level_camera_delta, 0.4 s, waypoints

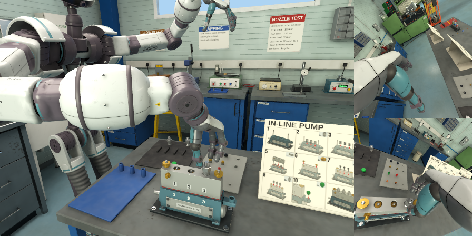R 83 326 578, 0 100 0, 75 0 66, 44, tips 21 26 153, 34 90 154, 9 90 155. L 219 -91 1191, -1 100 0, -99 -1 10, 119, tips 21 14 152, 30 -130 154, 6 -130 154. Base. Camera 540, -1 32 95, 100 3 0

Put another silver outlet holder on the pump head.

R463507643500474500503t500498500i500502500m500502500 L500501500 B500500500
